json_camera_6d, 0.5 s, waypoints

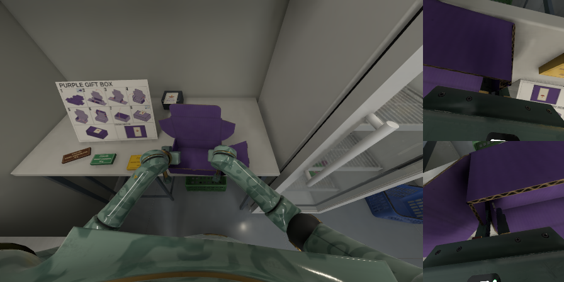R 45 64 671, 2 3 100, -100 -5 2, 14. L -180 60 672, 4 -6 100, -100 -5 4, 8. Base. Head 5 52. Camera 1467, 0 -62 -78
{"right": {"position": [0.045, 0.064, 0.671], "rotation": [-0.052, 0.998, -0.026, -0.998, -0.051, 0.022], "gripper": 0.014}, "left": {"position": [-0.180, 0.060, 0.672], "rotation": [-0.047, 0.997, 0.064, -0.998, -0.050, 0.037], "gripper": 0.008}, "base": [0.000, 0.000, 0.000], "head": [0.089, 0.901]}

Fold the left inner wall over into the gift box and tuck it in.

{"right": {"position": [0.063, 0.033, 0.585], "rotation": [-0.078, 0.996, -0.051, -0.997, -0.078, -0.007], "gripper": 0.014}, "left": {"position": [-0.180, 0.075, 0.688], "rotation": [-0.043, 0.997, 0.064, -0.998, -0.046, 0.043], "gripper": 0.008}, "base": [0.000, 0.000, -0.001], "head": [0.091, 0.901]}
